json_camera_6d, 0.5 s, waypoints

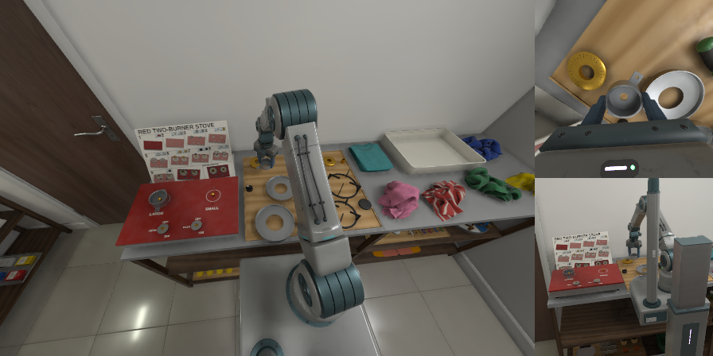R -8 -79 914, 0 63 78, 84 42 -34, 62. Base. Camera 759, 0 -63 -78
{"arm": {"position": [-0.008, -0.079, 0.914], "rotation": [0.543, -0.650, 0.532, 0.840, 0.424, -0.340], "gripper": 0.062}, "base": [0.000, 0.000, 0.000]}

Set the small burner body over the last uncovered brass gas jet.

{"arm": {"position": [-0.115, -0.030, 0.843], "rotation": [-0.012, -0.777, 0.630, 1.000, -0.008, 0.010], "gripper": 0.052}, "base": [0.000, 0.000, 0.000]}
